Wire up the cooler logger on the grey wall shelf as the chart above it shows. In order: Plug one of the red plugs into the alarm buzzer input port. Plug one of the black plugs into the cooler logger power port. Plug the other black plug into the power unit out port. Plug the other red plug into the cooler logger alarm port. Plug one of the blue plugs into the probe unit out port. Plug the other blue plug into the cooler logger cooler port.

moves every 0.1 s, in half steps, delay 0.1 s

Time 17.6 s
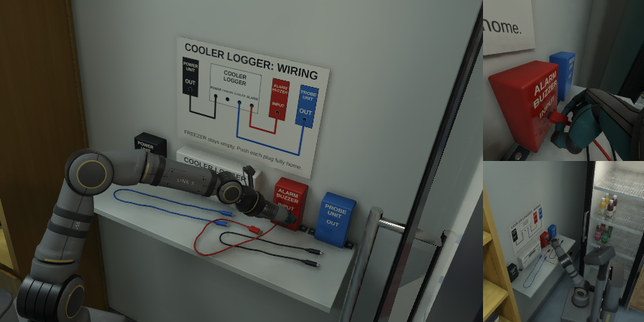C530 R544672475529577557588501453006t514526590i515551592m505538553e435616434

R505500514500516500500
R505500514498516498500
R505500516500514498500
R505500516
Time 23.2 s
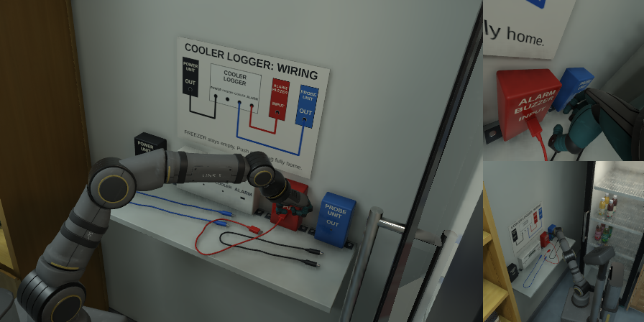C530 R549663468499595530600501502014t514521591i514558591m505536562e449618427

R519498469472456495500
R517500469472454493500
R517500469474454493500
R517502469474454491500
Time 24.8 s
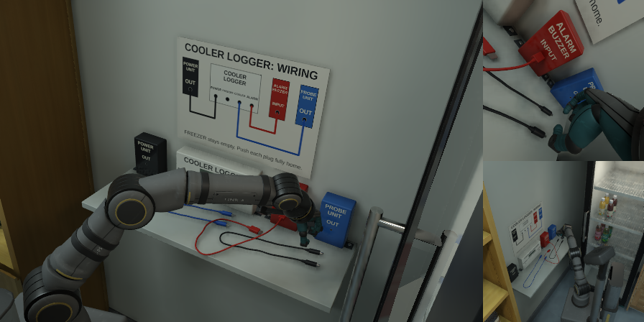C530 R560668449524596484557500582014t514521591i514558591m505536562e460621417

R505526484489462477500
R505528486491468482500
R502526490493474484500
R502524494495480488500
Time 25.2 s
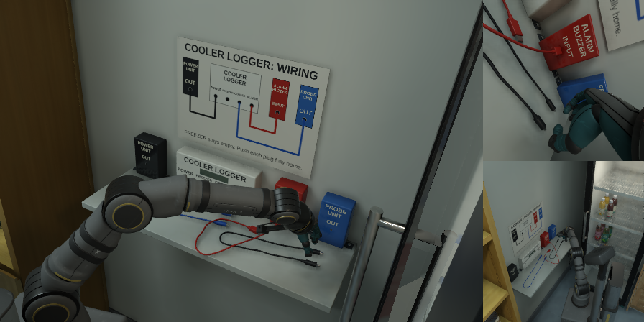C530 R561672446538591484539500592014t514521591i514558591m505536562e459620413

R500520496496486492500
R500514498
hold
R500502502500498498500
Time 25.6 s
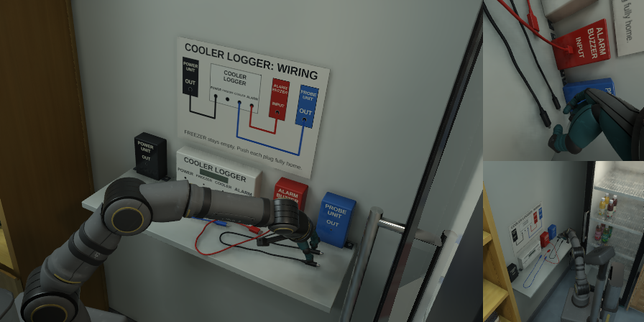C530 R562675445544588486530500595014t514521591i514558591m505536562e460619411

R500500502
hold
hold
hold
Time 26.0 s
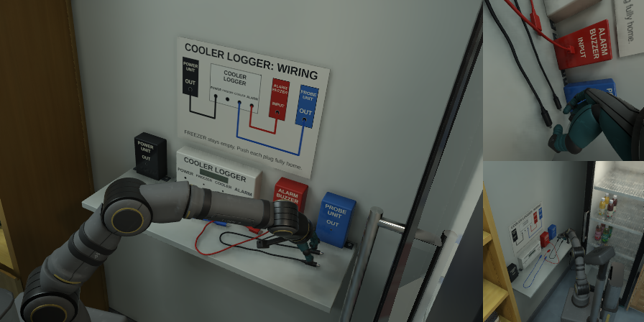C530 R562675445545588486529500596014t514521591i514558591m505536562e460619411

R498506502500502502500
R498512504500506502500
R498526504
R498534504500506500500
R498538502
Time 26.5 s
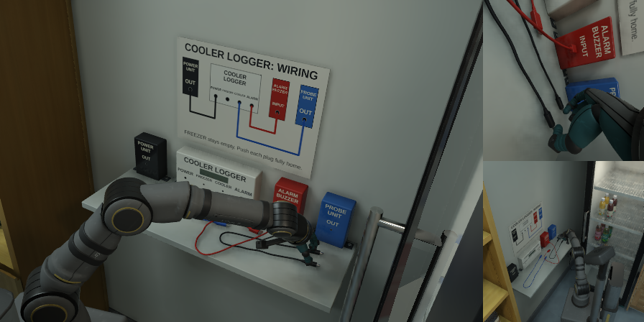C530 R561678445544588485532500595014t514521591i514558591m505536562e460619411

R500534502
R500528502
R500520502
hold
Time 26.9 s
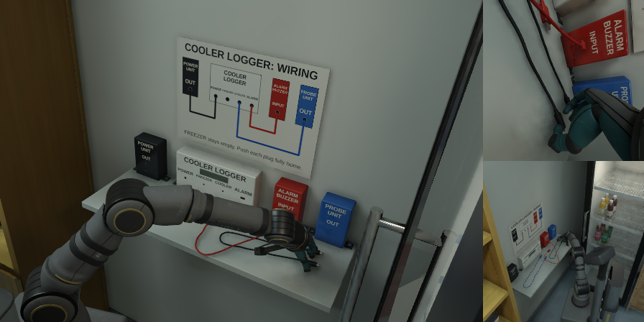C530 R561683445544588485533500595014t514521591i514558591m505536562e460620411

R500506500
hold
Rt500503500i500497500
Rt501505500i501495500
hold
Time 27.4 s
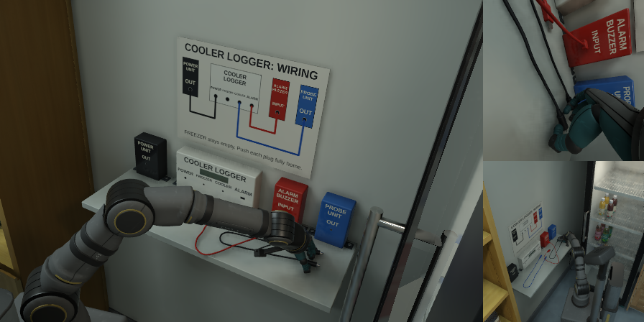C530 R561683445544588485533500594012t514522590i514557591m505536562e461620411

Ri501495500
Ri500496500
Rt500501500i500496500
Rt500502500i500496501
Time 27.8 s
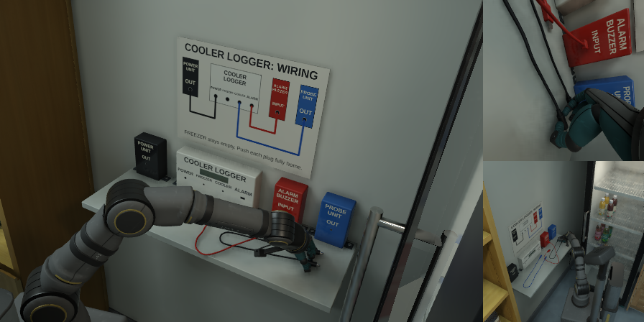C530 R561683445544588485533500594005t515526590i515551591m505536562e461620411

Ri500496501
Rt500503500i500496500
Rt500500499i500499499
Rt501503498i501497498m500500498
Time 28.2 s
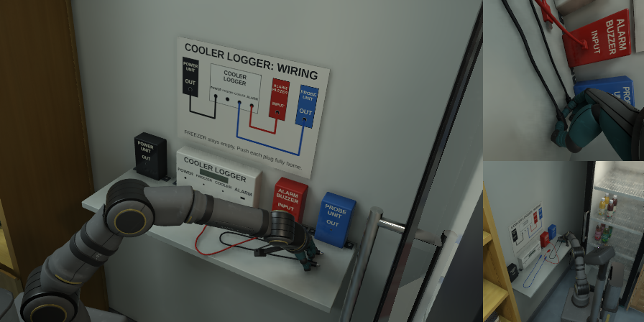C530 R561683445544588485533500594003t514527591i515548592m505536562e461620411

Rt501506497i501494497m500500497
hold
Rt501507497i501493497m500500497
hold
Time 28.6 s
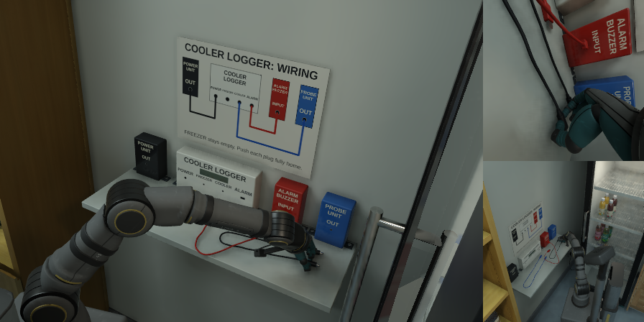C530 R561683445544588485533500594002t515528590i515548591m505536558e461620411

Rm500500497
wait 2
R498492500t501510496i502491496m500500498
R498478498t501511495i502490495m500500498
R494458494502498498500i502489494
R493436488t501508497i500492496m500501498
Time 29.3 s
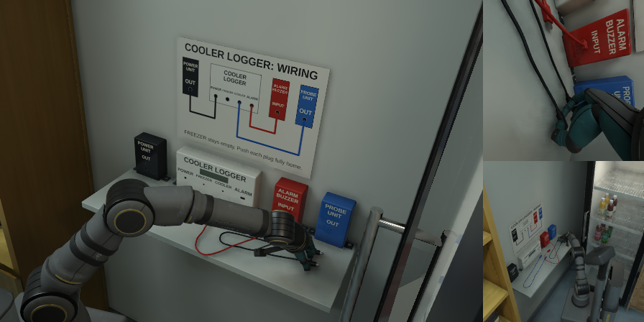C530 R561683445544588485533500594001t515528590i517548591m506536555e460620411

R487414479504496496500t501505499i500495498
R483396473506494494500t501505498
R478378465508492492500i501495497
R474368461510490490500
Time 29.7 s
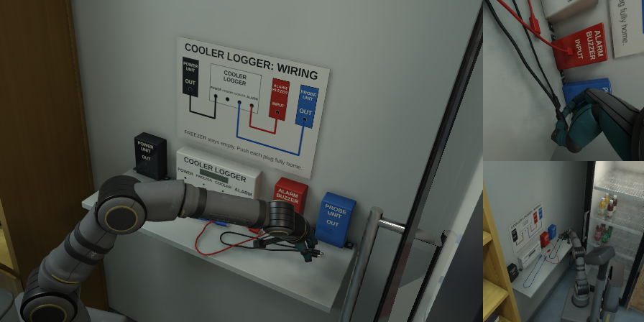C530 R560672443546588487531498595002t515528590i515548592m506537553e457617409

R470362455510490490500
R468360453510490490500t500506497i501494496
R468360453510490490500t501507497i502493496
R468360451510490490500t501508496i502492495
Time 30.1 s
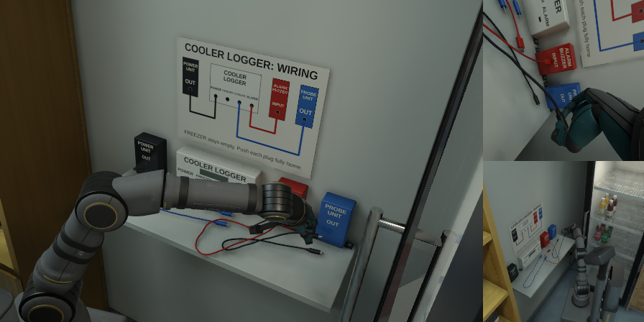C530 R556652436551586494526491596002t515528590i515548591m506537553e450613405

R470364453512488493500t501510496i502490495
R472370453512488493500t501511495i501490494
R476386459510490494500i500489494
R480404465508492496500i499489493
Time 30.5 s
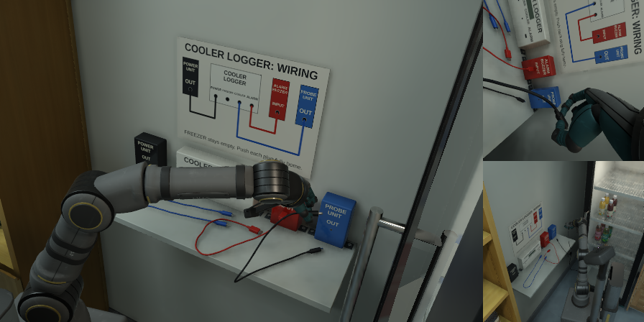C530 R551631429555584503520484597001t514529590i519547592m506537553e447611402

R485426475506494498500
R491448484504496498500
R494468492t503509496i502491494
Rt502505497i501494496m500501500
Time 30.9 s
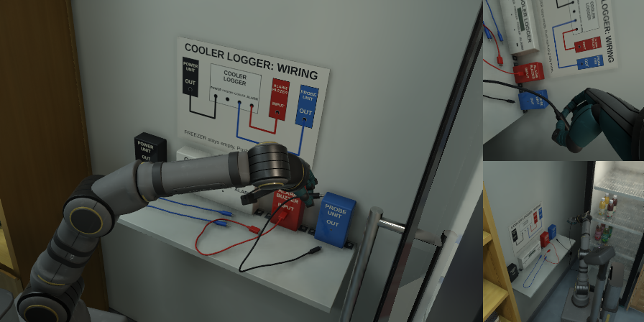C530 R549618424556582508516480597001t514529590i515547592m506537553e449612400

Rt501504498i501495497
hold
hold
hold
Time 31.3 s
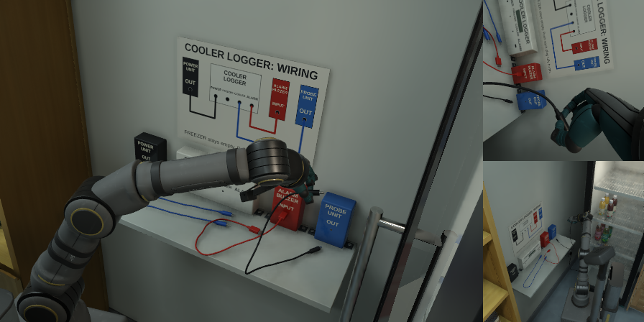C530 R548616424556582508516479597002t515528590i515547592m506538553e449612400

hold
R502500504
hold
hold
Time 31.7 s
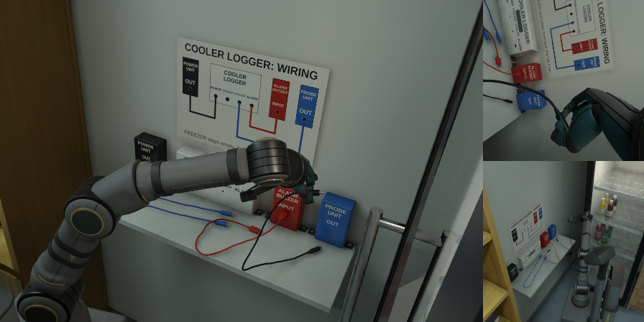C530 R549616424556582508516479597002t515528590i515547592m506538553e449612400

hold
hold
hold
hold
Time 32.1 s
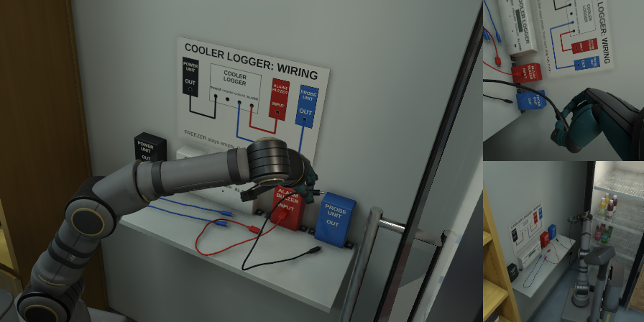C530 R549616424556582508516479597002t515528590i515547592m506538553e449612400

R488496507500496500500
R473490515500492502500
R453484528500486502500
R434480537498482504500
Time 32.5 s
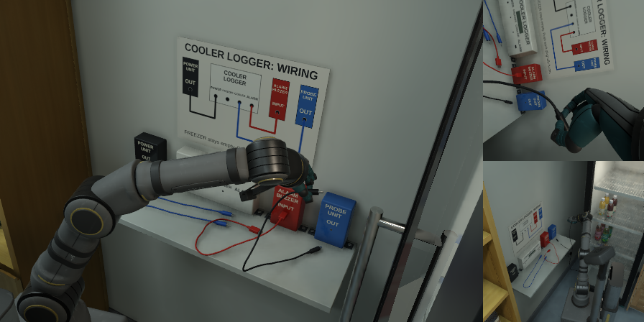C530 R548615425556582509514479597002t515528590i515547592m506538553e449612400

R412476550496476506500
R395474559496470506500
R381478567494466506500
R375482570494462506500t500506498i501494497
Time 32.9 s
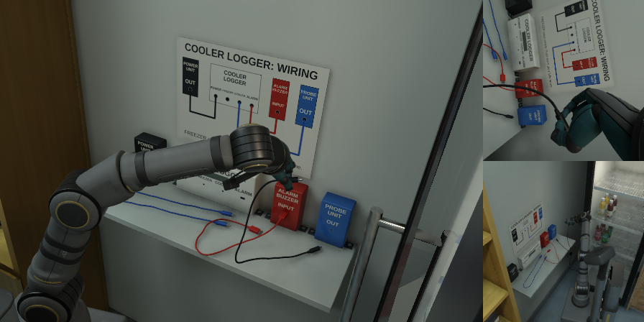C530 R536612431553583514504481598002t515528590i515547592m506538553e442609401

R372490574494460508500t500507497i501493496
R372496576494458508500t501509497i502492495
R374506578492456508500t501510496i502491494
R376516580492456508500t501511495i502490493
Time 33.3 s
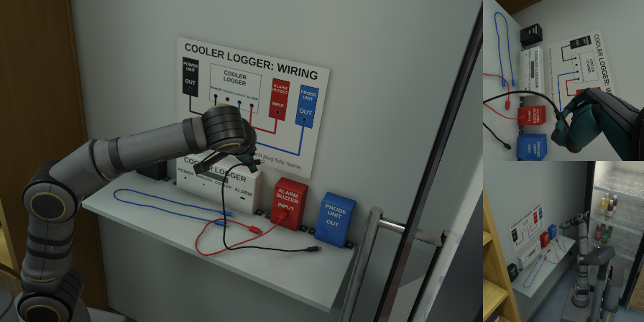C530 R517610442548585521485484598002t515528590i515547592m506538553e431606402

R378528583490454506500i502489493
R382538583490454506500
R388550583490454506500
R394558583490454506500
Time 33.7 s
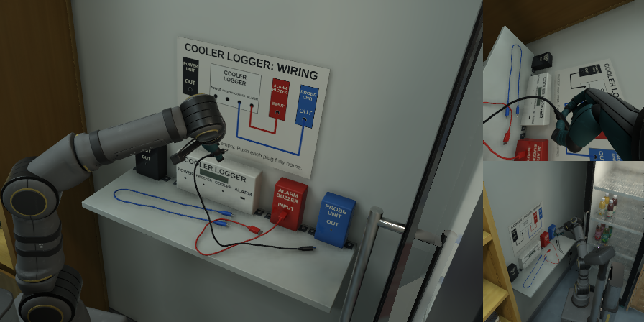C530 R497613454540588527463488592002t515529590i515547591m506538553e422605402

R400570584490454506500
R406578584490452504500
R414588582490452504500
R422596583490452502500
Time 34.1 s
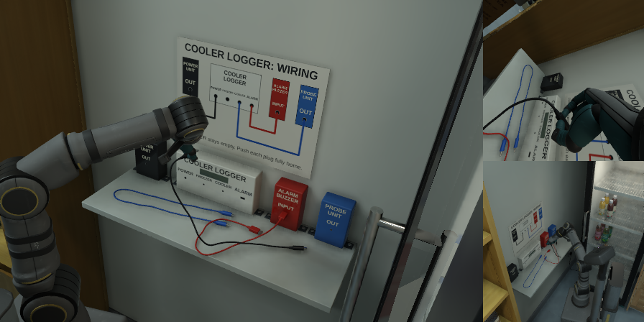C530 R481623466531590531442492581002t515529590i515547591m506538553e417606402

R432604583490454502500
R442610583490456502500
R456614584490458500500
R468618585490460500500
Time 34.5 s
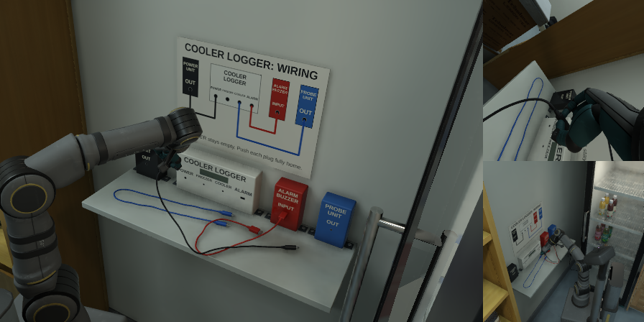C530 R470638479522592533424495565002t515529590i515547591m506538553e419606403

R482620587492464500500
R494618590494468500500
R506608588494472498500
R516594587496478498500e593532560
